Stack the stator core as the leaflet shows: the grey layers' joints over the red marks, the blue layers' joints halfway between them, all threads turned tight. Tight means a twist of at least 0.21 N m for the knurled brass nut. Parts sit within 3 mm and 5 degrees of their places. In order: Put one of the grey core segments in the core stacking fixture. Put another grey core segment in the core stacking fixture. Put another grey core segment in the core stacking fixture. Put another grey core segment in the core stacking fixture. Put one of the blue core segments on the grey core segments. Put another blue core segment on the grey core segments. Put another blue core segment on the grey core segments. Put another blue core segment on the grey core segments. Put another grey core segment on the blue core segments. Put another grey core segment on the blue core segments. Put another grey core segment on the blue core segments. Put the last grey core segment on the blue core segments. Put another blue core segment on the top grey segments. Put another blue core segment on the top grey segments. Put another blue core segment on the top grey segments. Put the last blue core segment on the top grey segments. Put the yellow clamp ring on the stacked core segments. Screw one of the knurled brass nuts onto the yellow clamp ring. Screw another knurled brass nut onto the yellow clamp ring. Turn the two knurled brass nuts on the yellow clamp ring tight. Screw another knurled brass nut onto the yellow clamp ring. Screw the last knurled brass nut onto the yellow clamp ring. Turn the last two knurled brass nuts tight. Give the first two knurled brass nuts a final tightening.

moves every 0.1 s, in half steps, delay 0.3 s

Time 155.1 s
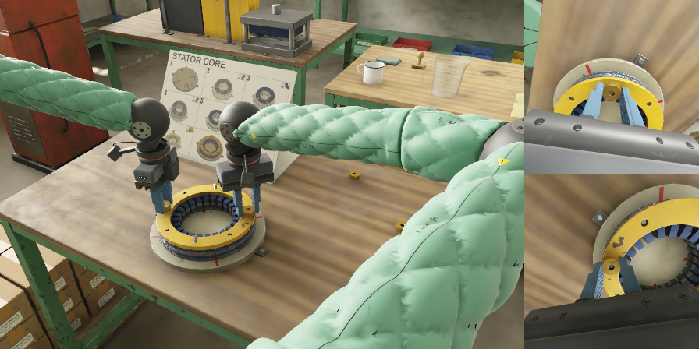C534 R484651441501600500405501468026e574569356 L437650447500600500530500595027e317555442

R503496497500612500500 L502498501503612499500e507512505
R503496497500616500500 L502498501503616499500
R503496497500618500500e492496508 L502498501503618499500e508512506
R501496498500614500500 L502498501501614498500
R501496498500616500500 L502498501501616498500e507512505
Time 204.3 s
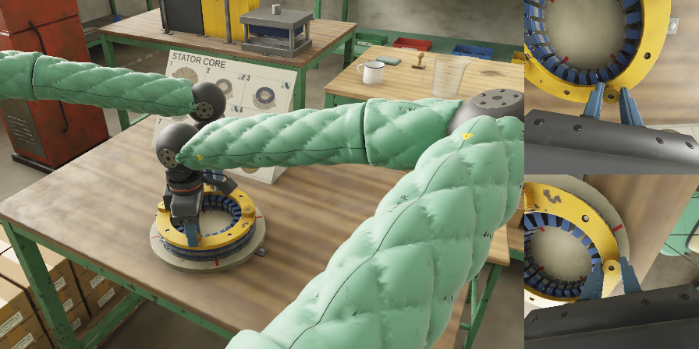C534 R457651420500600500495500400026e565563364 L463651466499600499436501577025e341569451

R500496500500468500512 L502496510504468500513
R502494501500436500500 L504494512504434500500e516498502
R502494501502408501500 L504494512504406500500e516498502
R502494501502392501500 L502496501504394500500e516498502
R502494501502386501500 L500496496504388502500
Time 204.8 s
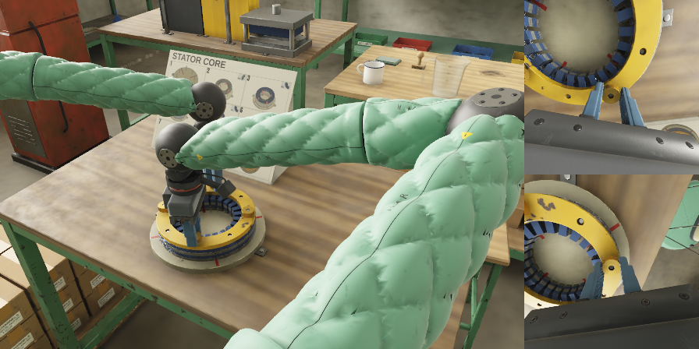C534 R457651420500600499497499400026e565563364 L463651468499600500434500575037e341569451

R502494501502384501500e502512501 L500494496502386501500e516498502
R502496501502384501500 L502496496500386500500
R501496498502384501500 L501496498501386498500e516498502
R499498497502384501500 L500498496502386501500
R499496497500388500500e499512502 L500494496502388501500e514498503
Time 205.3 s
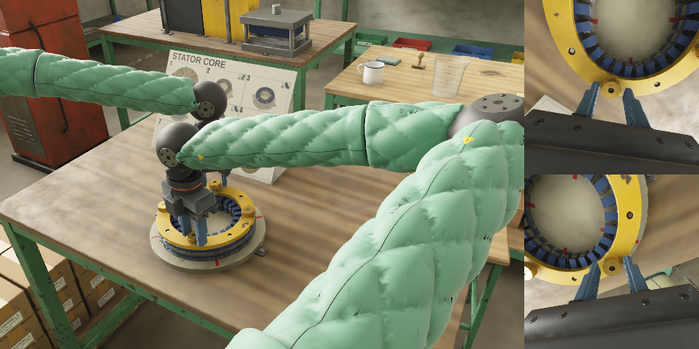C534 R458650420500600500580500440038e566565364 L463651469499600501401499488038e342567451

R500498496500388500500 L502496496500388500500
R502496496500386500500 L501496498500386500500e516500502
R502498496500386500500 L502498496500386500500
R501496498500386500500e499512502 L502496496500386500500e516494502
R501498498500388500500 L501498498500388500500
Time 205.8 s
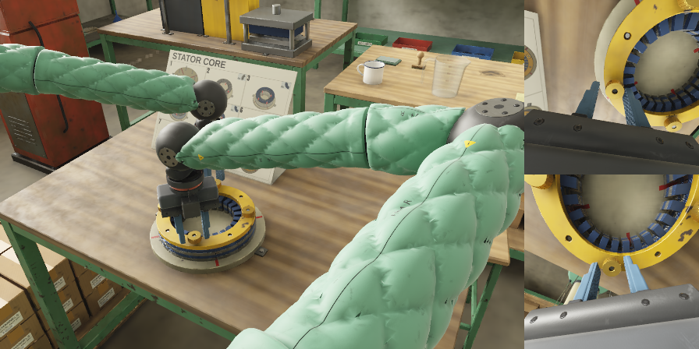C534 R457651420500600500593500537038e566566363 L463650468499600500458499409038e342565451

R501498498500388500500 L501496498500388500500e514496502
R502498496500388500500e502512501 L502498496500388500500
R501496498500386500500 L501496498500386500500
R501496498500388500500 L501496498500388500500e510500502
R499498497499384502500 L501496498500384500500
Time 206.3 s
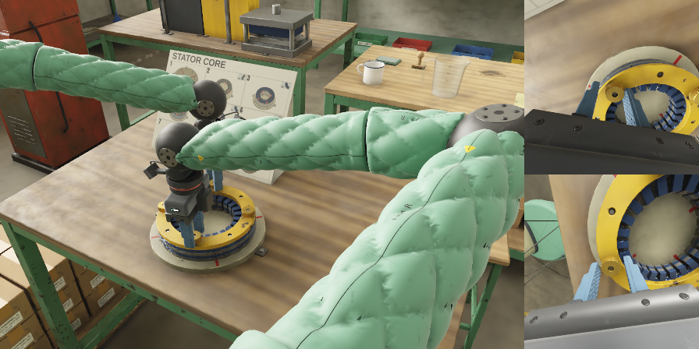C534 R458651420500600500516500599038e567568364 L463651468500600498556499417038e343562451

R500498496499386502500e499512502 L503496497500386500500e514494502
R502498496500386500500 L502498496500386500500
R501496498500386500500 L502496496500386500500e517490501
R501498498500384500500 L501496498500384500500
R501498498500386500500e499510502 L501496498502386501500e517490501
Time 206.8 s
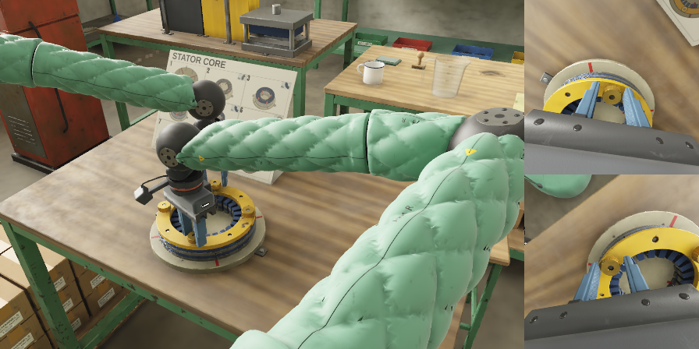C534 R458651420500600499425500567038e567569363 L464651469501600498600499503038e343559450

R502498496500388500500 L499498497502388501500
R499496497500400500500 L502496496500400500500e519492501
R499496497500412500478 L501496498500412500478
R501496498502448501500 L501496498500448500500
R502498496502488501500 L499498497500488500500
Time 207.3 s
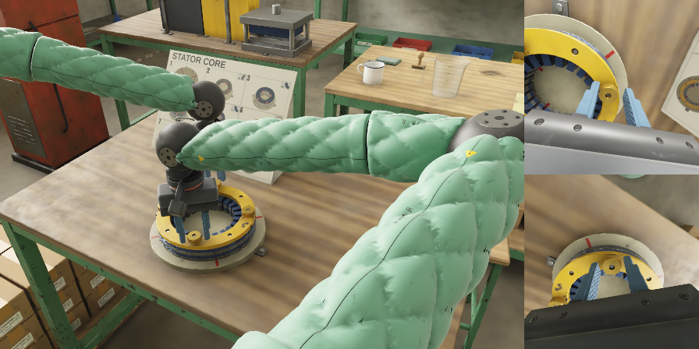C534 R458651420500600500402500481038e567570363 L464651469501600500559499581038e344555449

R503498497500528500500 L500498504503526499500
R501498498498556499500e497500503 L501498507503556499500e507516505
R501498498500582500500 L501498507503582499500
R501498498500602500500 L501498507503602499500e508520506
R501498498500612500500 L501498507503612499500
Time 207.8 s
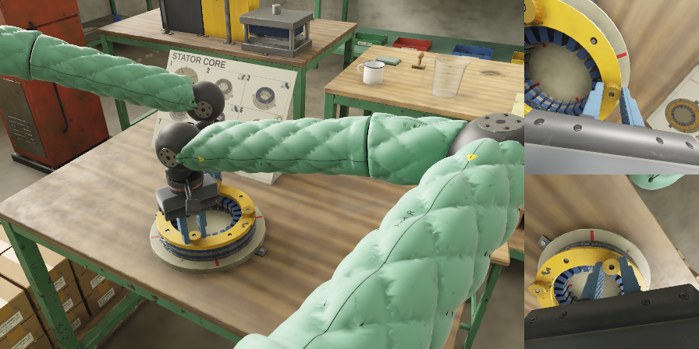C534 R457650420500600500413500450025e567571363 L464651467501600500529500596027e344553449

R501498498500612500500e497502503 L500498504503614499500
R501498498500614500500 L500498504503616499500
R499498497500612500500 L502498501503614499500e508522506
R499498497500614500500 L500498500503616499500
R499498497500614500500e497502503 L498498499501616498500e508522506
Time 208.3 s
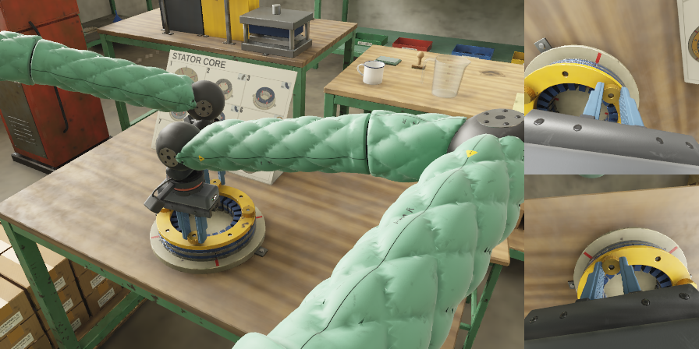C534 R458650420500600500410500545025e567570363 L464651468501600498595499530025e343557450

R499498497500612500500 L497498501500616500500
R498498499500612500500 L496498500500616500500e511518505
R498498499500612500500 L495498502500612500500
R500498500500590500500 L493498501502590501500
R500498500500562500500e497502503 L492496503502564501500
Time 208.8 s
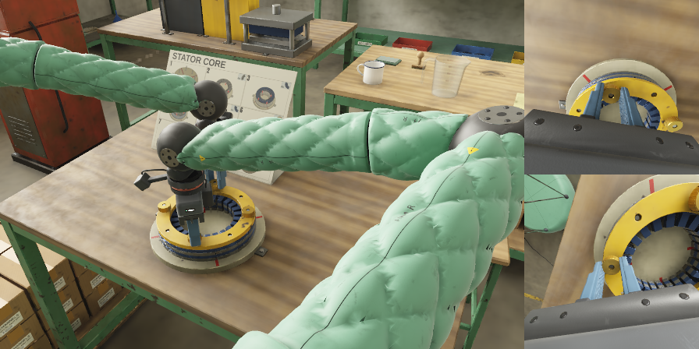C534 R458651420500600500491500600025e567569363 L465651468500600498575498434025e343561451

R500498500500542500500 L491496505502546501500
R499498502500538500500 L491498505502540501500
R499498502500538500500 L491498505502540501500e510506502
R499498502500536500500 L491498507501538503500
R499498502500538500500 L491498507501540503500
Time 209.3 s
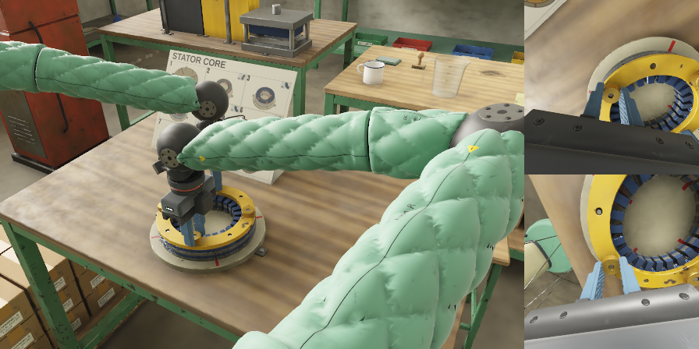C534 R458651419500600500552500585025e567568363 L465651467500600498521498402025e343563451

R499498502500536500500 L491498507501538503500
R499498502500538500500 L490498509501540503500
R499498502500538500500e497500503 L490498509501540503500
R499498502500538500500 L490498509501540503500
R499498502500538500500 L490498509502540501500
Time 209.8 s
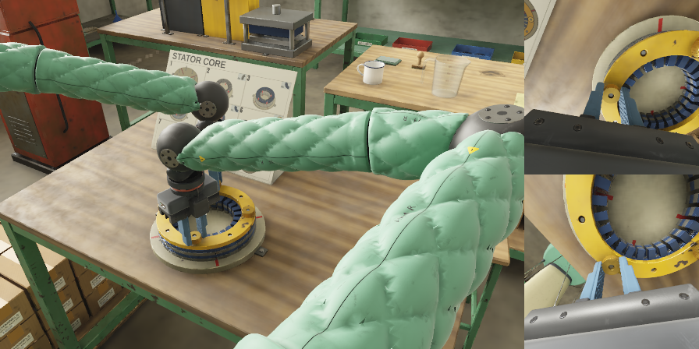C534 R458651419500600500577500563025e567568363 L465651467500600498488498401025e343564451

R499498502500536500500 L489498511502538501500e510504502
R499498502500556500500 L489498511504558502500e510504502
R499498502500586500500 L491498511504588502500e512506503
R499498502500592500500 L491498511504594502500
R501498503500570500500 L490498513504572502500
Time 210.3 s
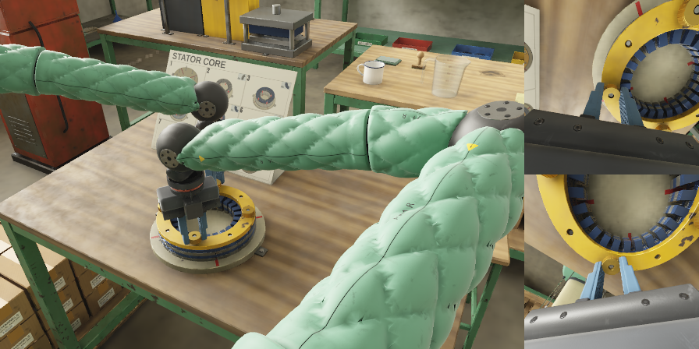C534 R458651419500600500595500533025e566567363 L465651467500600498454498411025e343565451

R501498503500548500500 L492498514504550502500
R501498503500540500500 L492498514506540502500
R501498503500538500500 L494498515506538502500
R501498503500538500500e497498503 L494498515504538502500e508502501
R501498503501538498500 L495498513504540500500e508500501
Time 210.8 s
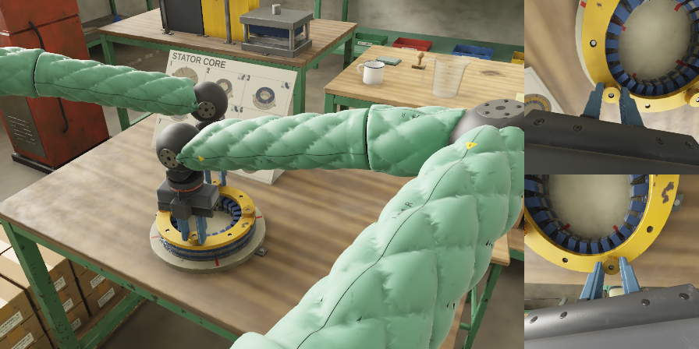C534 R458651419500600500596500471025e566566363 L464651466499600498411499455025e342567451

R501498503501562498500 L495498513506564500500e508502501
R501498503501590498500 L495498513506592500500e506510502
R501498503501608498500 L497498514504608500500e506512502
R502498501501612498500 L497498514504614500500e506510502
R502498501501604498500 L499498513504606500500e506512502
